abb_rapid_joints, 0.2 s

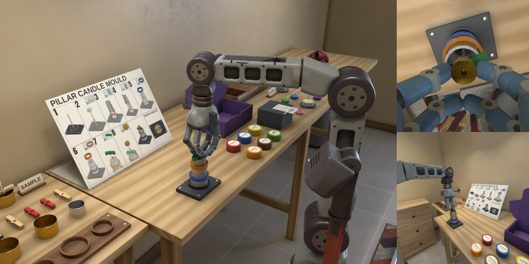R joints -21 -5 97 0 89 125, 637 133 141, 0 0 -100, -24 -97 0, 20, tips 18 -17 146, 18 20 147, -18 7 143, -18 -8 143. Torso joints 34. Base. Camera 55 976 695, 52 -74 -43, -82 -58 0
MoveAbsJ [-20.7,-5.4,96.7,-0.1,88.9,124.7], vmax, fine, tool0;
g_MoveTo 20.4;
Set_thumb [17.8,-16.9,146.3];
Set_index [18.4,19.6,147.2];
Set_middle [-18.4,6.6,143.2];
Set_ring [-18.4,-7.7,143.1];
Set_torso [34.2];
Set_base [0.0,0.0,0.0];

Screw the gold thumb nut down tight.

MoveAbsJ [-21.4,-4.6,95.9,0.0,88.4,153.9], vmax, fine, tool0;
g_MoveTo 5.4;
Set_thumb [18.1,-9.3,143.4];
Set_index [18.4,6.9,143.1];
Set_middle [-18.4,7.2,143.0];
Set_ring [-18.4,-8.0,142.8];
Set_base [0.0,0.1,0.0];
